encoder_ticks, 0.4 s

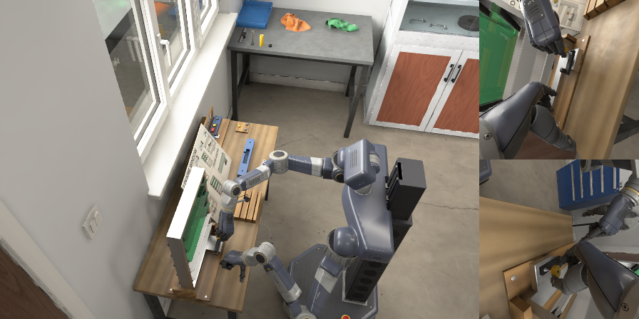R joints 2 83 -74 53 97 -64 -89, 593 124 82, 51 18 -84, -52 84 -14, 10, tips 15 31 124, 15 67 125, 6 45 63, -10 43 56, -22 42 51. L joints 62 58 -61 114 44 -88 -10, 502 287 95, 21 35 -91, -86 51 0, 71, tips 15 12 123, 15 -104 124, 6 -44 74, -10 -40 66, -21 -39 60. Torso joints 357. Base. Camera 309 996 1617, 14 -65 -74, -98 -20 -1
2069,2987,1210,2654,3154,1320,1030,10,15,31,124,15,67,125,6,45,63,-10,43,56,-22,42,51,2749,2704,1354,3341,2548,1047,1936,71,15,12,123,15,-104,124,6,-44,74,-10,-40,66,-21,-39,60,357,0,0,2048

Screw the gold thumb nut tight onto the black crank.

2068,2975,1206,2652,3145,1330,1023,0,15,42,121,17,54,122,6,45,63,-11,42,56,-22,42,51,2749,2704,1354,3342,2548,1047,1936,71,15,12,123,15,-106,124,6,-44,74,-10,-40,66,-21,-39,60,357,0,0,2048
